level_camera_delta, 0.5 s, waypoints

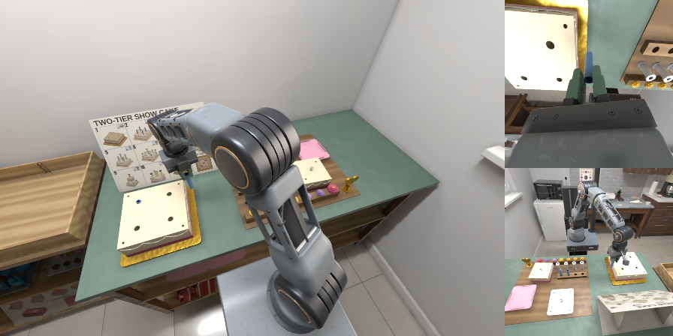R -224 498 419, 0 100 0, 84 0 54, 15. Base. Camera 683, 0 75 66, 100 0 0

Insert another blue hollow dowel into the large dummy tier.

R422500482500500501495 B500500500
